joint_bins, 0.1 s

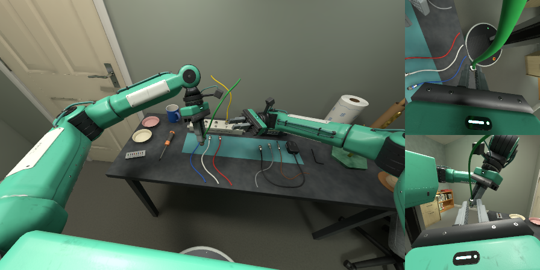R joints 84 35 -104 80 14 80 60, 569 -56 248, -50 84 20, 87 48 15, 20. L joints 81 29 -70 98 113 -100 -39, 503 59 226, -42 -25 -88, -86 42 29, 14. Torso joints 562. Camera 138 10 597, 71 9 -70, 12 -99 0

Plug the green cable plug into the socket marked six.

126 126 129 130 132 125 132 45 128 128 128 128 128 128 128 0 128
